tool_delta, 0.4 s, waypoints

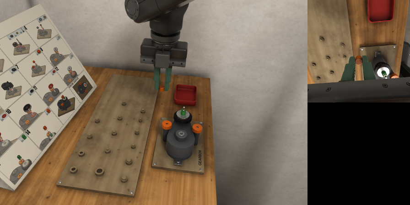R 32 389 580, -1 100 0, 99 1 -14, 15. Camera 498, 2 61 79, 100 -2 0

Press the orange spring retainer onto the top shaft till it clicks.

R446556488499500500493
